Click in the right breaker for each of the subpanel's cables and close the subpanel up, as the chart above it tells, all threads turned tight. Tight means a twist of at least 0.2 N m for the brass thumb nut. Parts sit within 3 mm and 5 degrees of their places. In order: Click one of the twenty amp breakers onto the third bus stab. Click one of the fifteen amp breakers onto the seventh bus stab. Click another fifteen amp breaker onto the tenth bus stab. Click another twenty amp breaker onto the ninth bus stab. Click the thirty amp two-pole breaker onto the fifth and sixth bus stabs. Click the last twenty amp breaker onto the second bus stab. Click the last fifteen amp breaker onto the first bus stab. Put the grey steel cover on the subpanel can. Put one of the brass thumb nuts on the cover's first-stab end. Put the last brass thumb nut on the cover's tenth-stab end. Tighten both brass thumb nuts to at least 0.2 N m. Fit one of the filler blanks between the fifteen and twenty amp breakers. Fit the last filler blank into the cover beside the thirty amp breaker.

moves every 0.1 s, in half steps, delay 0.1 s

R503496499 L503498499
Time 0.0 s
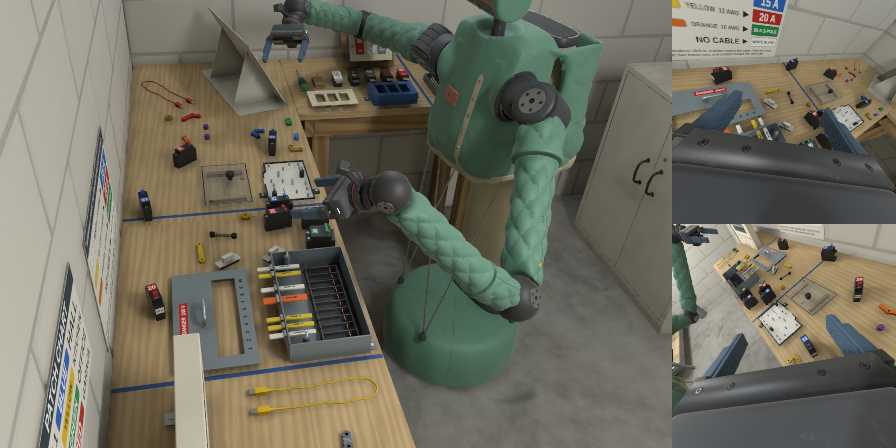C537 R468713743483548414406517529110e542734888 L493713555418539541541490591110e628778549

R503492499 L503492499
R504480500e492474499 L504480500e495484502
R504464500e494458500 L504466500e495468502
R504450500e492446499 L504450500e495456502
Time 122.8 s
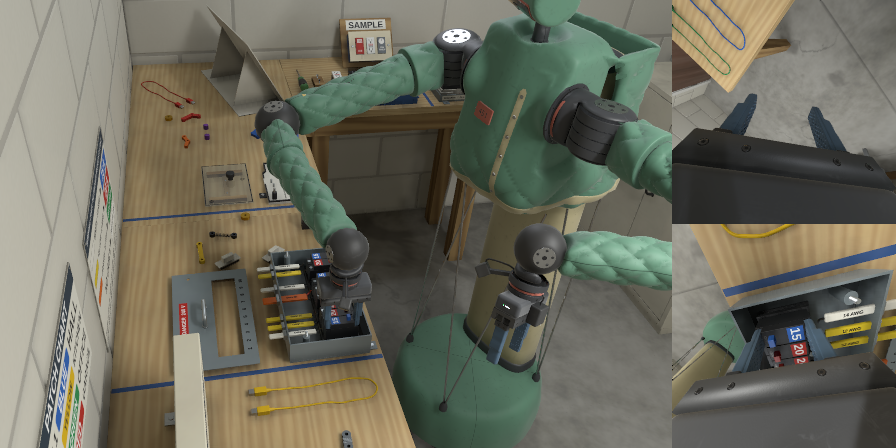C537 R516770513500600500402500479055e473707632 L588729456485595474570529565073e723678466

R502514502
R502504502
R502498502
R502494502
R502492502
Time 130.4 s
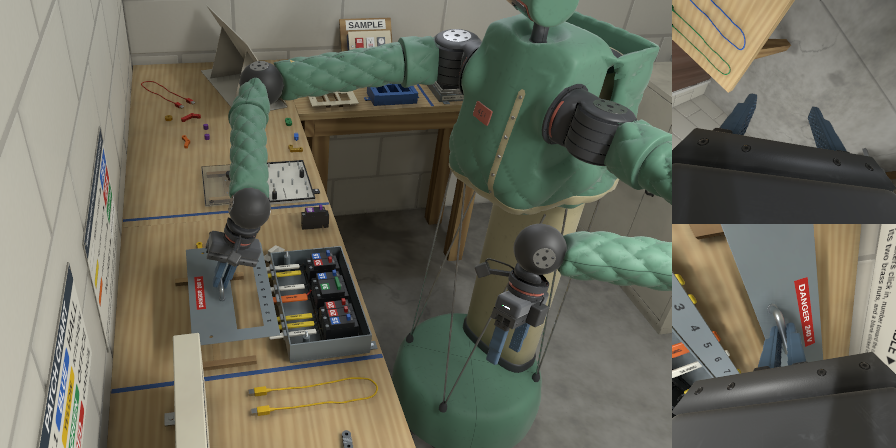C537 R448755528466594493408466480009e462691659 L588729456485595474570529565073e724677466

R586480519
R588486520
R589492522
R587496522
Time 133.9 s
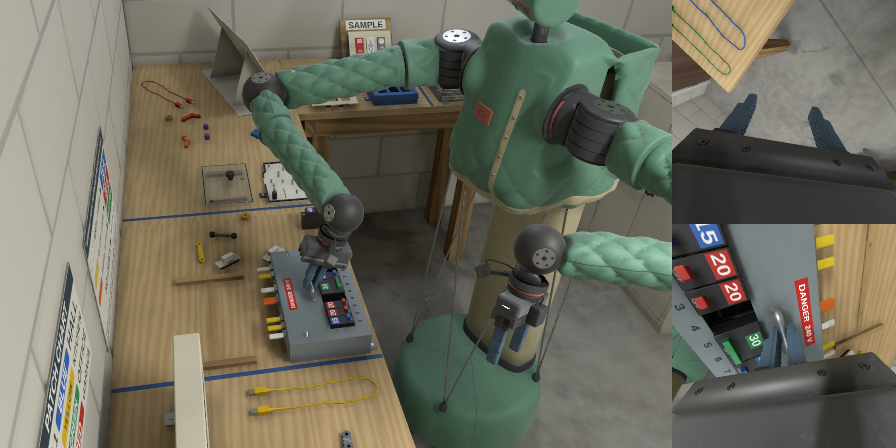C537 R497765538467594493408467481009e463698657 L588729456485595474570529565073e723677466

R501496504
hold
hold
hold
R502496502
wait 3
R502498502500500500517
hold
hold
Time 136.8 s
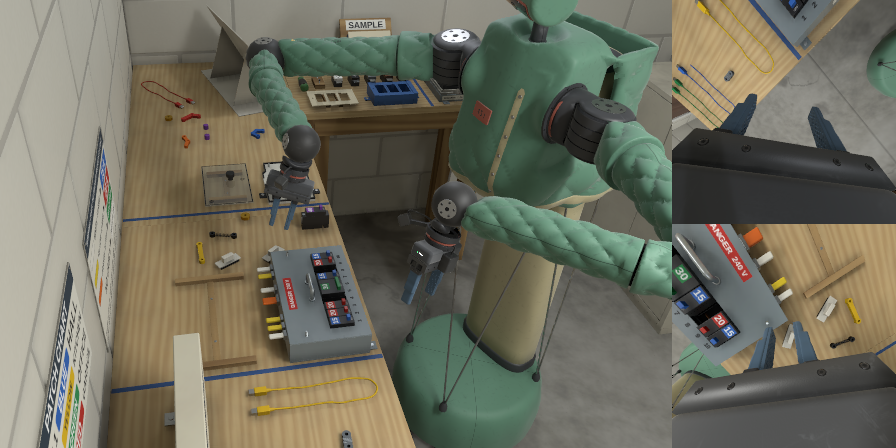C537 R474747578477595479403480515026e462694713 L550734503477596483569529566073e674676453

R441496608500522500500e523486599 L425506596505502503500e367500497
R442496606500522500500 L426506594505502505500e376504503
R442496604500522500503 L426506594507502506496e375510511
R442498606502522500500 L426508594507500506500e371516516
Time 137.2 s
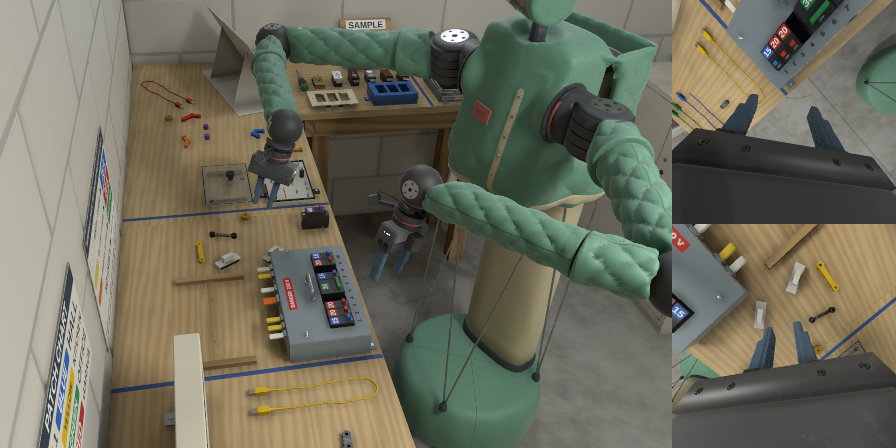C537 R462747600474595483407480530026e468691735 L534736523474596487569528567066e648676453

R442498606502520500505 L426508594505500505497e374514523
R444498602500520500500 L429508591505502505500e379516526
R444498604500522500503 L426508592505502503497e380520531
R442490602500522502500 L427502590505502503500e383512537
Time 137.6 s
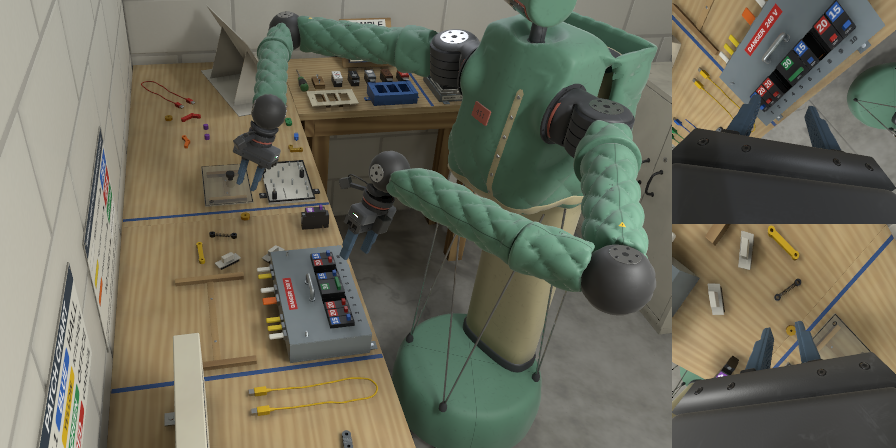C537 R449747621472595487412480543034e477688755 L518737542471595491569527567060e623678458

R446500603502522500504 L430510591507500504500e388522543
R444496604500522502500 L428506593507500506500e389522549
R445496598500520502504 L429506589505502505496e394520552
R444496602500520502500 L429506591505502505500e395516556
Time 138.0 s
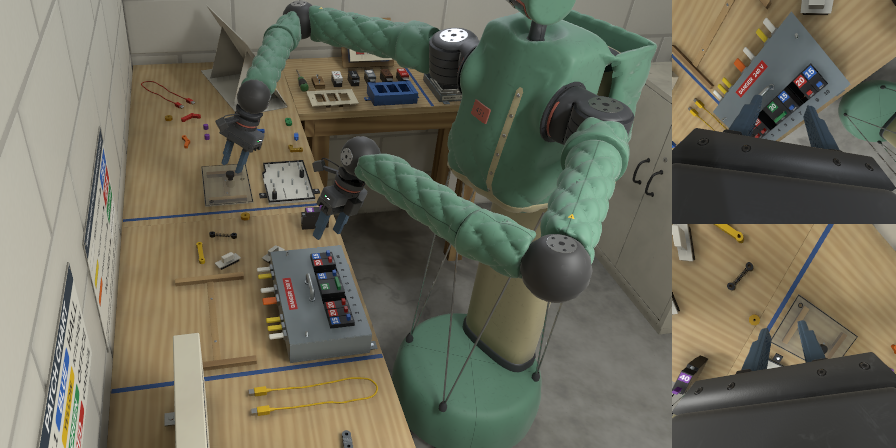C537 R437747643469595491420479556042e487685770 L502740561469595495568526568056e601681468

R444496604500522502504 L426506592505502505500
R444496604500522502500 L426506594505502505500
R444496602500522502503 L428506593505500503500
R445494600500520502500 L429508589505500503500
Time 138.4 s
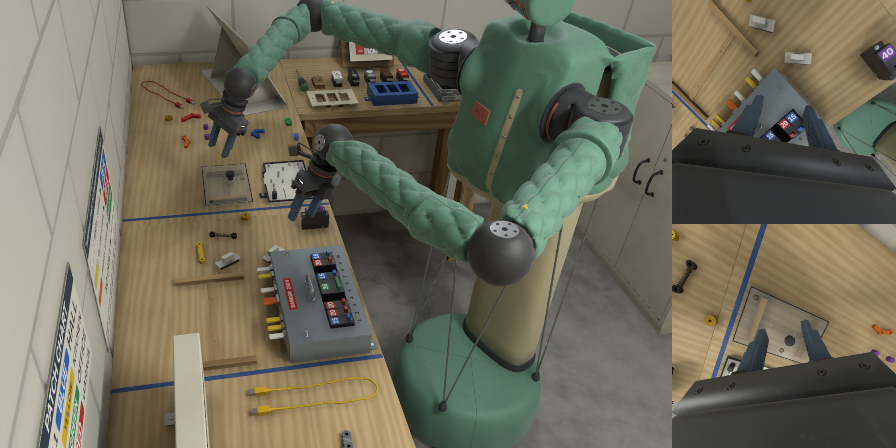C537 R426748662468595495428479567049e494684779 L488742578467594498569525568056e585683477

R444494602500520502500 L429508591505500505500
R444496602500520502500 L429506591505502505500e417518580
R445496600499522504504 L429506591505502503500e423514579
R444494604499522504500 L429510591506502501500
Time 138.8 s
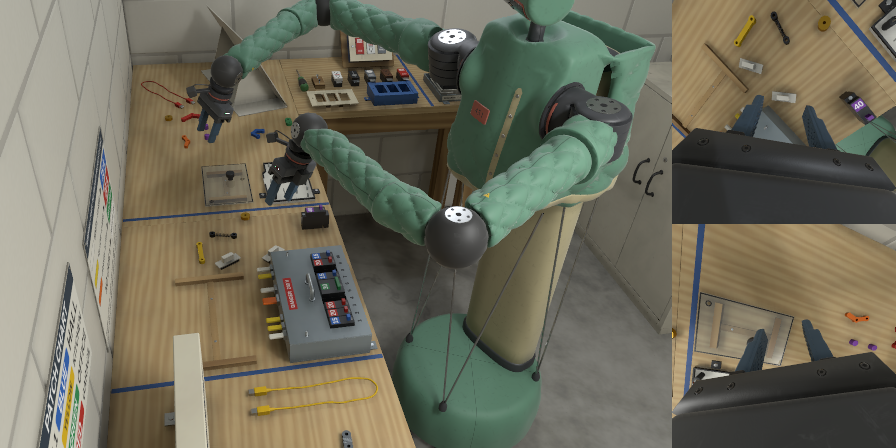C537 R412747686466594500441479578053e504681789 L471744599465594502568524569056e564687496

R444494604499522504500 L430518591505500497500
R444494602499520504500 L436524586503500488500
R445496600499520504500 L443534580500500480500
R445496600497520503500 L454548570498500471500
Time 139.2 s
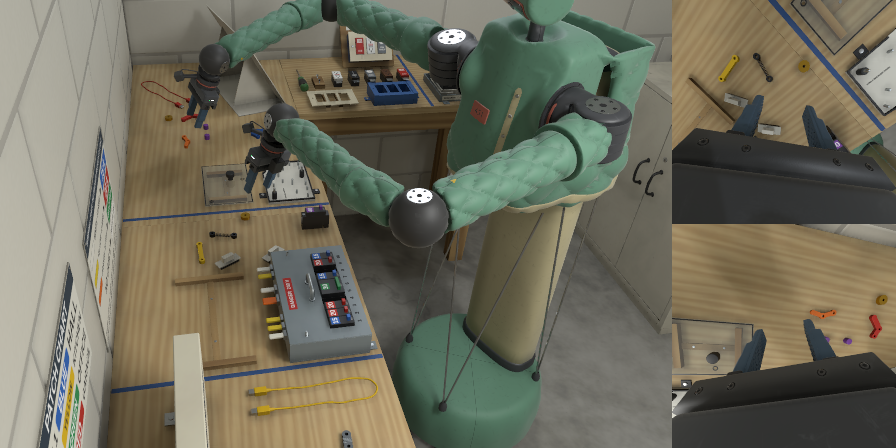C537 R401747705465594504452479585053e509680793 L458749616471596504570518569056e553690510

R445494600497522503500 L462560559495500466500
R446492603499522506500 L473572545495500468500
R445494600499520506500 L483572531495500474500
R447494601497520503500 L492558517498500483500
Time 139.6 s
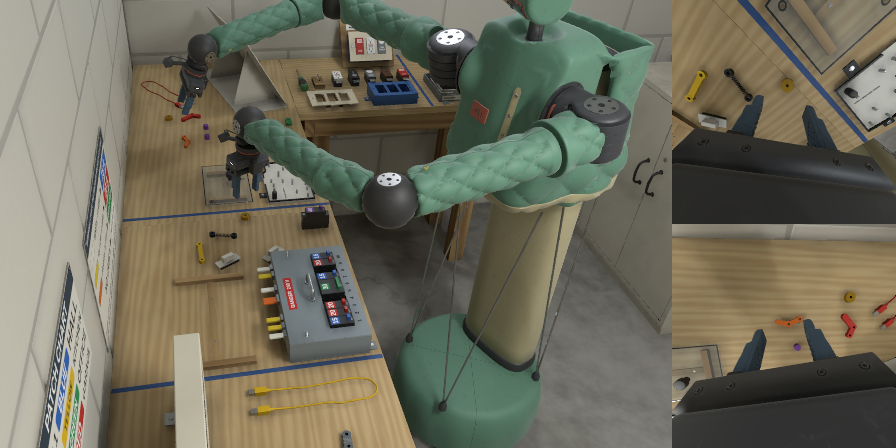C537 R388748729463593507467480592053e513679796 L450764628496600501572503569056e540697535

R444496602497520503500 L498542508
R447502601496520499500 L502520500498500498500
R452508596495520493500
R458518589492520482500
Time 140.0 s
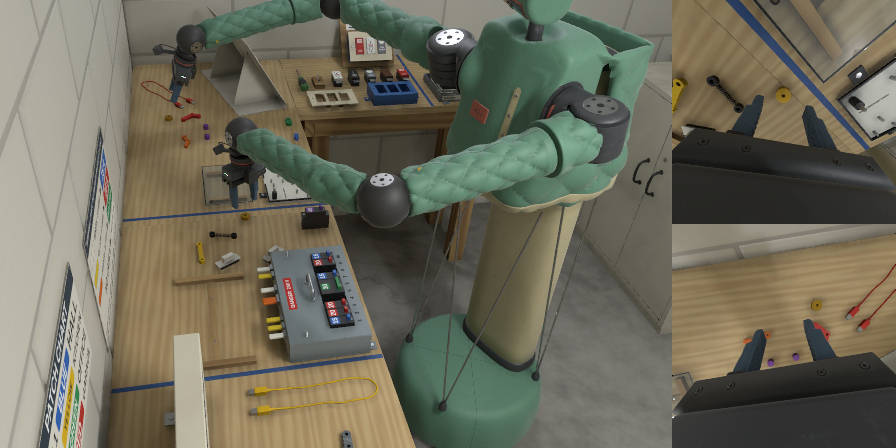C537 R376749750466594510481483597053e512679795 L449770629500600500573500569056e539700539

R462528580489518475500e436522449
R469542565488516471500e426524436
R478552554489516469500e418530426
R487562540490516471500e421534423
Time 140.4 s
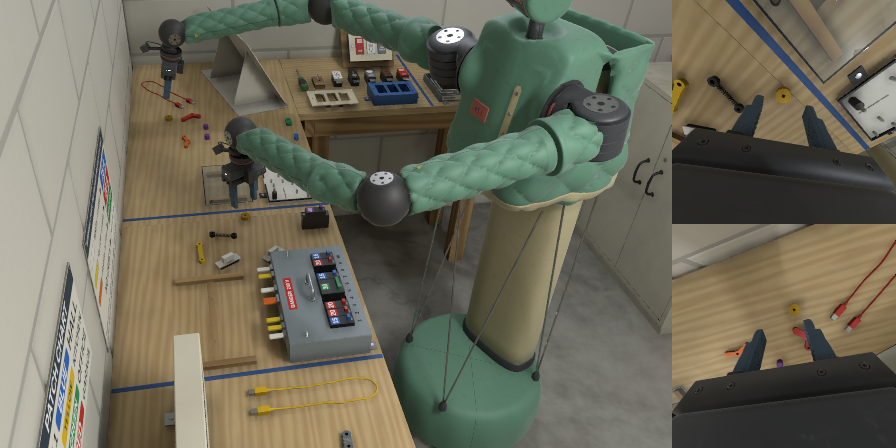C537 R369758765487599504491495599053e501683786 L449770629500600500573500569056e539700539

R492562529491516477500
R497550516495512487500
R502536509498508491500
R503514503
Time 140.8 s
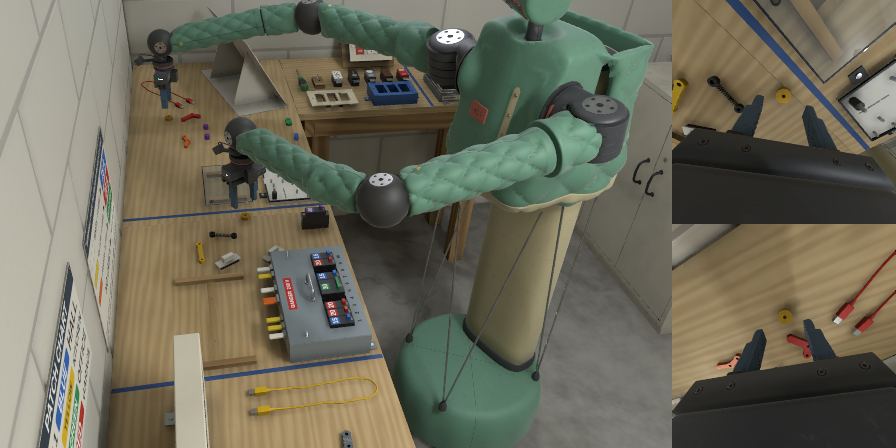C537 R367770769500600500499500600053e494687778 L449770629500600500573500569056e539700539

L504496501
R502496498
hold
hold
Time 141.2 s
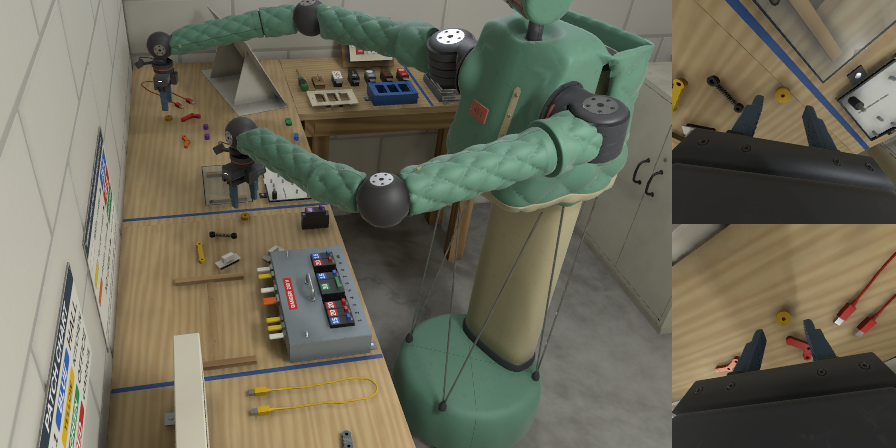C537 R367770769500600500500500600053e493687777 L449770629500600500572500569056e539700539

hold
R505494497 L505496497
R507494495 L507496495
hold
hold
